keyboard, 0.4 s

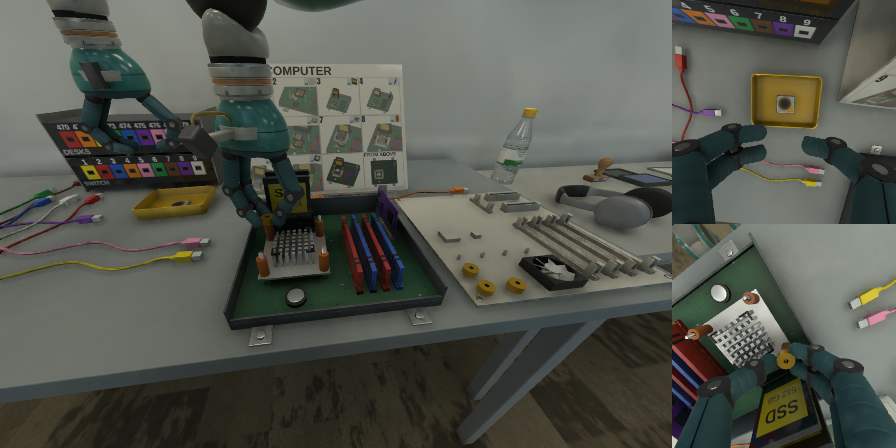R -97 164 277, 0 100 1, -94 -1 35, 13, tips 0 -16 145, 12 14 147, -12 14 147. L -337 110 408, -3 100 9, 98 1 20, 33, tips 0 26 130, 12 -24 131, -12 -25 131. Base. Head -8 33. Camera 235, 0 54 84, 100 0 0

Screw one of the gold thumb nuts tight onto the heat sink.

R> w2 q48 l1 thumb 0 1 0 index 0 -1 0 L> x1
